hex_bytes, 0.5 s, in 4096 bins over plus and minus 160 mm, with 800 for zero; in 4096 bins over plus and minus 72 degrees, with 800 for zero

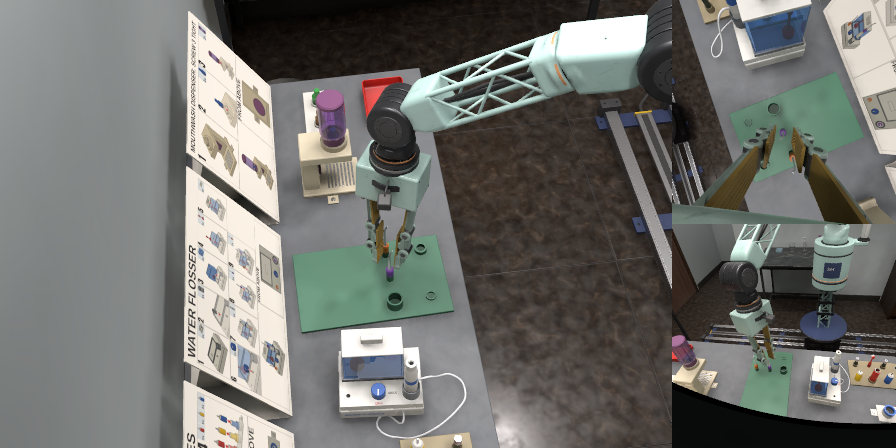R 13 1441 982, -6 98 -16, -92 1 38, 33. Camera 1546, -5 81 59, 100 6 0

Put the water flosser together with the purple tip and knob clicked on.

79B7FAA41800800800D08
